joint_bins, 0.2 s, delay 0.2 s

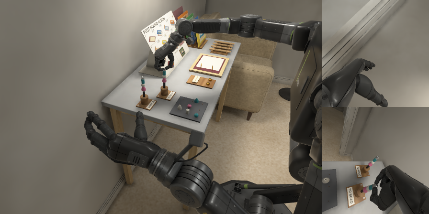R joints 81 39 -78 74 90 -57 -15, 605 -177 145, 0 0 -100, 69 72 0, 2, tips 17 34 106, 18 58 108, 6 44 72, -10 40 64, -21 39 58. L joints -3 35 24 125 45 -23 75, 475 362 336, 76 -65 5, -60 -73 -32, 96, tips 15 12 123, 21 -106 124, 4 -106 125, -13 -107 122, -28 -104 102. Torso joints 317. Base. Camera 221 640 662, 34 -69 -64, -90 -43 -2

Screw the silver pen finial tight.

128 129 126 132 121 131 142 0 128 128 128 128 127 128 128 128 127 128 128 127 128 128 127 128 128 128 128 128 128 128 255 128 128 128 128 128 128 128 128 128 128 128 128 128 128 128 128 128 128 128
